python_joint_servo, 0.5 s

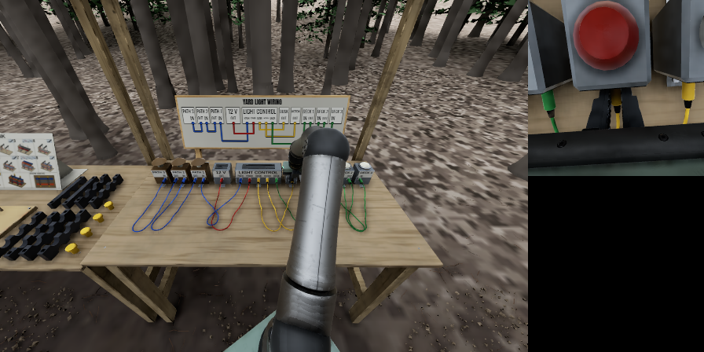R joints 48 43 12 84 -10 39 0, 544 -415 48, 22 -14 -97, -54 -84 0, 11. Torso joints 483. Head -33 39. Camera 4 104 666, 65 -42 -63, -54 -84 0
arm.servo_j([0.842, 0.751, 0.216, 1.469, -0.174, 0.680, -0.007])
arm.gripper.move(0.011)
torso.move(0.483)
head.move(-0.572, 0.678)

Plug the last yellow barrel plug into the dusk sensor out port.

arm.servo_j([0.843, 0.749, 0.216, 1.472, -0.174, 0.678, -0.006])
arm.gripper.move(0.026)
head.move(-0.574, 0.678)
